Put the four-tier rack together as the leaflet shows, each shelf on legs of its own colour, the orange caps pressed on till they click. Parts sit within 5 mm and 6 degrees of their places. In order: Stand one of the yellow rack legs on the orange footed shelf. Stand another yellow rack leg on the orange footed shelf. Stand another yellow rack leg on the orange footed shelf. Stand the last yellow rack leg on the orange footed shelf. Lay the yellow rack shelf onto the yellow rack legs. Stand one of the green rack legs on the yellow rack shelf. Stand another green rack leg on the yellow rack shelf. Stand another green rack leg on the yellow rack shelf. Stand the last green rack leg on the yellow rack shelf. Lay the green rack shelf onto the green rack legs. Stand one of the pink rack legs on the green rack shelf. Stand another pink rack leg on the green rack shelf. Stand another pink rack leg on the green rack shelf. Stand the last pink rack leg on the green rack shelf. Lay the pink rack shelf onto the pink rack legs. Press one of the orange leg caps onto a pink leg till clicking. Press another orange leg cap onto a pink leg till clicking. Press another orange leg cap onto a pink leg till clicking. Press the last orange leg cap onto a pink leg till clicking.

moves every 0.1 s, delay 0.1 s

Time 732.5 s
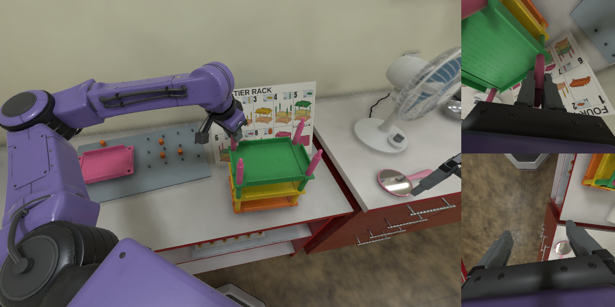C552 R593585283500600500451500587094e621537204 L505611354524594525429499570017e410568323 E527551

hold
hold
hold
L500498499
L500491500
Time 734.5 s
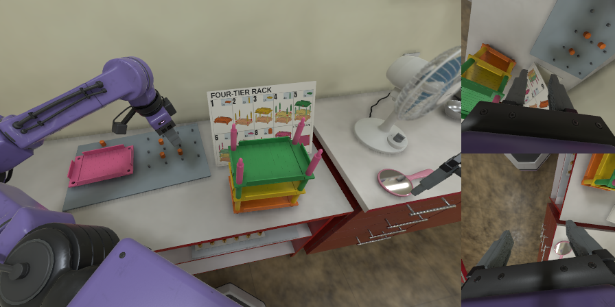C552 R593585283500600500451500587094e621537204 L457614353518597514444498583038e384576295 E527551

L438536499498506505500
L439535499498506505500
L439535499497506505500
L439536498497507505500
L438536499497507505500
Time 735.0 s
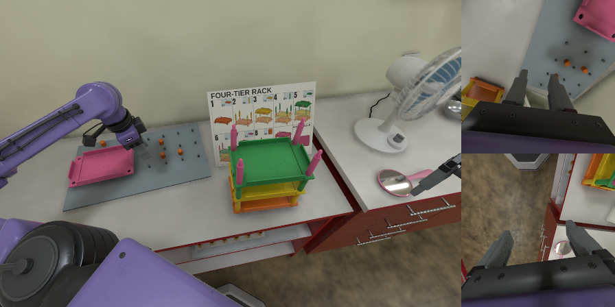C552 R593585283500600500451500587094e621537204 L431629352513599509453498588038e378581279 E527551

L438536499498507505500
L439536499498507505500
L439536499498507505500
L439535499498507505500
L439535499498507505500
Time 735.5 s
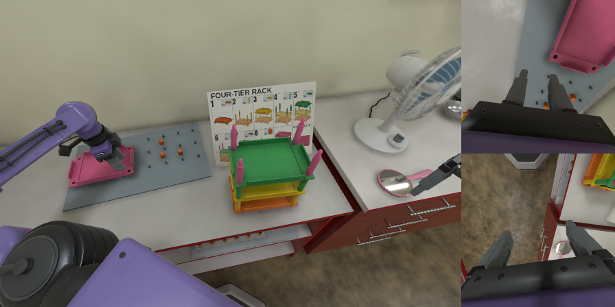C552 R593585283500600500451500587094e621537204 L405645352507600504463499593038e377584270 E527551

L439535499498506505500
L442533499498506504500
L453526499499505504500
L467518500499504503500
L482510500
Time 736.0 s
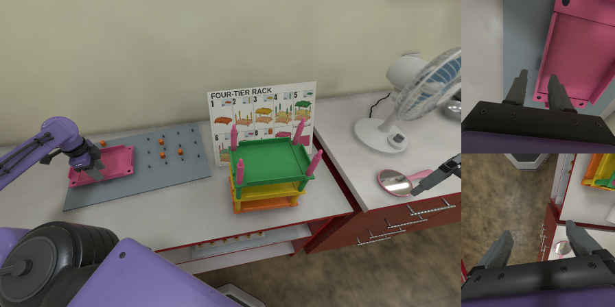C552 R593585283500600500451500587094e621537204 L381659351502600500471500596038e378586269 E527551

L492504501
hold
hold
hold
L501504500
L502509500
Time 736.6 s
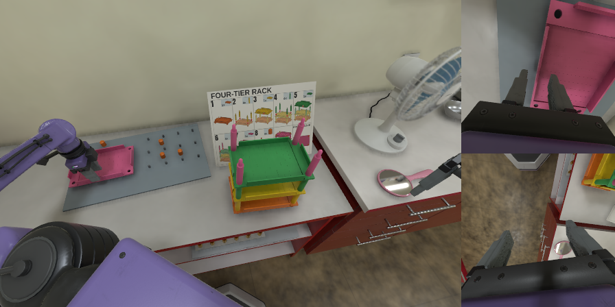C552 R593585283500600500451500587094e621537204 L378660351500600500472500596038e377586270 E527551

L502515500500499500500
L502519500
L501517501
L500514500
hold
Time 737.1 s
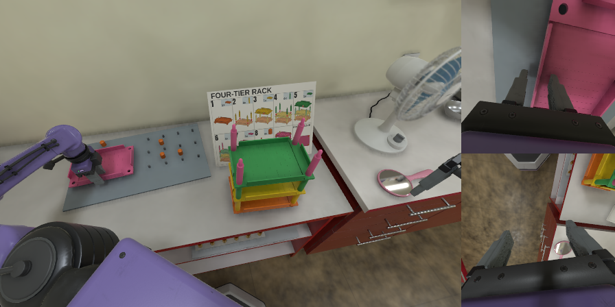C552 R593585283500600500451500587094e621537204 L378667351500600500472500596038e378586271 E527551

hold
hold
L500500500500500500462
hold
hold
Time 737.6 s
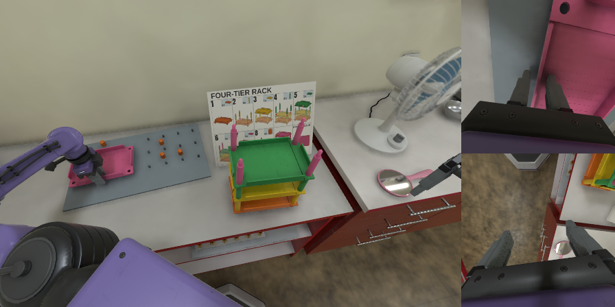C552 R593585283500600500451500587094e621537204 L378668351500600500472500596014e378586272 E527551

hold
L500499500
L501492500
L504482500
L514468499e499501491
L526457498501501501500e498497488
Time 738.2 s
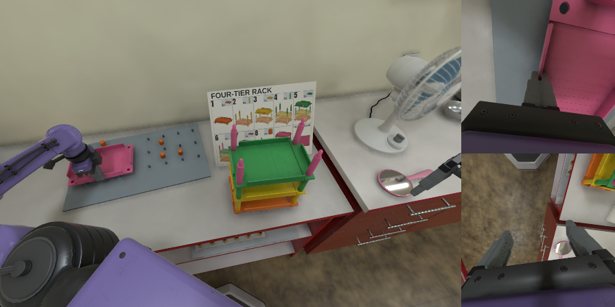C552 R593585283500600500451500587094e621537204 L379665351501600500472500596004e378586271 E527551

L539453496e498494490
L550455495500502500500e499493498
L556458495
L558459495499502499500
L558460495500502500500
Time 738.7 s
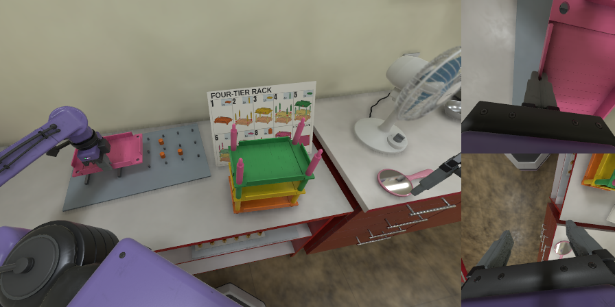C552 R593585283500600500451500587094e621537204 L397646350500600501473499596004e377584268 E527551

L558460493500502500500
L558460493500502500500
L558460492
L558460492499502499500
L558459492500502499500
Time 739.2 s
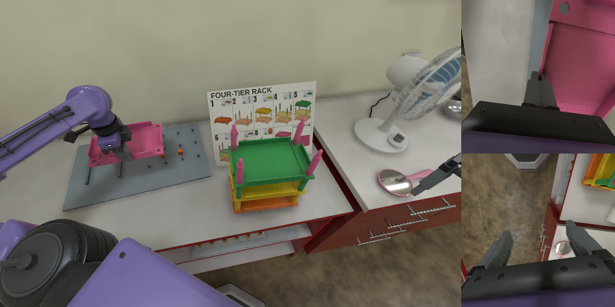C552 R593585283500600500451500587094e621537204 L421629347500600501475499597004e378580275 E527551

L558459492500502500500
L558459491500502500500
L559460490
L559460489500502499500
L558460489500502500500
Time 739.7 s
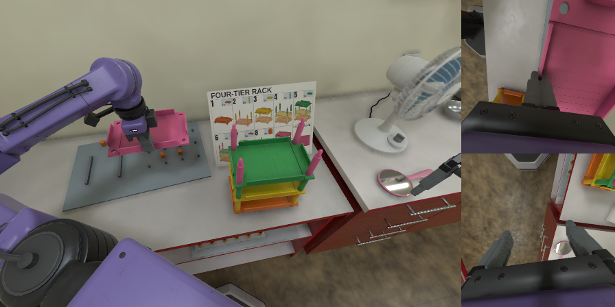C552 R593585283500600500451500587094e621537204 L443614344500600500477500597004e382576290 E527551

L557459489500502500500
L557460489500502500500
L558461488500502499500
L561468487500502499500
L563477485
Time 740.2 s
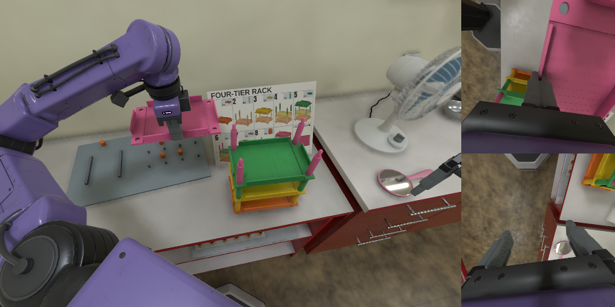C552 R593585283500600500451500587094e621537204 L470595339500600500480500598004e395570310 E527551

L565487484500502500500e550483537
L567494483
L568499482500502499500
L568501482501502499500e560491526
L568501481501502499500
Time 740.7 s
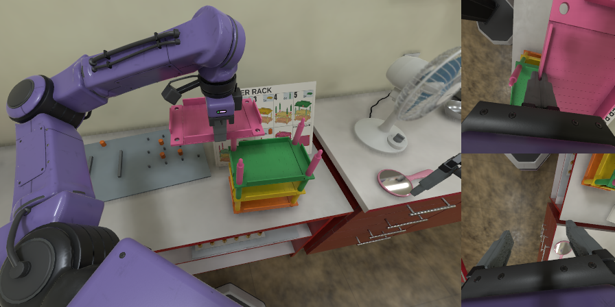C552 R593585283500600500451500587094e621537204 L498591333499600500482500598004e416562326 E527551

L568501480501502499500
L566502480500502499500e563493511
L563502481500502499500e560494506
L551502484500502499500e549498503
L537502489e535498500
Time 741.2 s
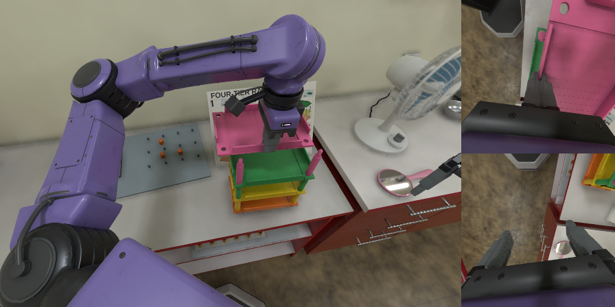C552 R593585283500600500451500587094e621537204 L526591325499600499486500599004e443558333 E527551

L520501494e519501500
L508501498
hold
hold
hold
